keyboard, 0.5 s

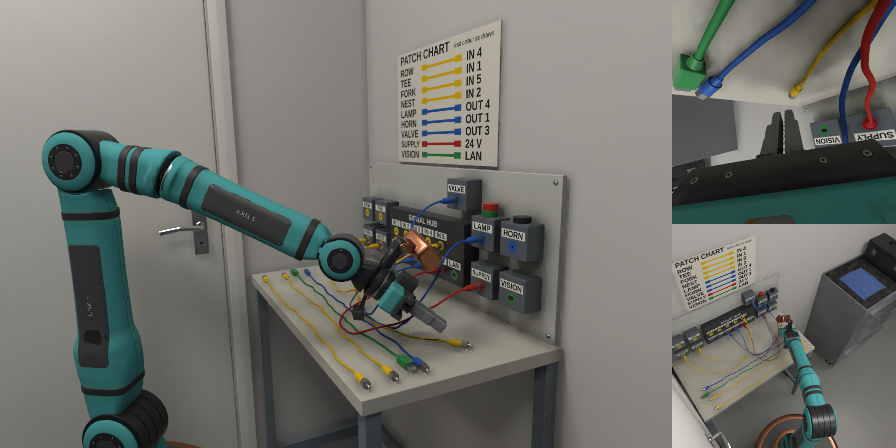R 183 350 835, 80 58 -13, 16 0 99, 4. Camera 406, -1 18 98, 100 3 0

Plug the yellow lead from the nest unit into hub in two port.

> d21 f17 w11 e4 z35
